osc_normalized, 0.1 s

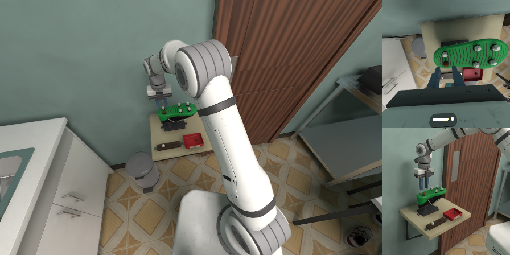R 541 396 194, 0 0 -100, 35 -94 0, 29. Camera -2 161 749, 60 9 -79, 15 -99 0

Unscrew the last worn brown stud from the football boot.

[0.003, 0.001, -0.007, 0.000, 0.000, 0.000, 0.48]
